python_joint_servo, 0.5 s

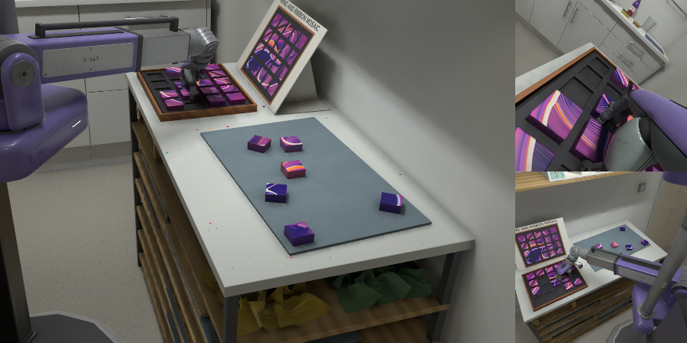R joints -67 81 161 35 -65 -70, 219 665 35, 0 0 -100, -60 80 0, 48, tips 16 13 122, 24 76 123, 6 75 122, -8 29 65, -17 31 57. Torso joints 695. Base. Camera 893 -1068 827, -21 84 -50, 96 27 5
arm.servo_j([-1.168, 1.416, 0.161, 0.616, -1.131, -1.228])
arm.gripper.move(0.048)
arm.move_thumb(0.016, 0.013, 0.122)
arm.move_index(0.024, 0.076, 0.123)
arm.move_middle(0.006, 0.075, 0.122)
arm.move_ring(-0.008, 0.029, 0.065)
arm.move_little(-0.017, 0.031, 0.057)
torso.move(0.695)
base.move(0.000, 0.000, 0.000)

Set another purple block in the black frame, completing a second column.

arm.servo_j([-1.167, 1.439, 0.158, 0.608, -1.153, -1.213])
arm.gripper.move(0.057)
arm.move_thumb(0.016, 0.011, 0.122)
arm.move_index(0.024, 0.081, 0.123)
arm.move_middle(0.006, 0.083, 0.122)
arm.move_ring(-0.008, 0.029, 0.064)
arm.move_little(-0.016, 0.031, 0.057)
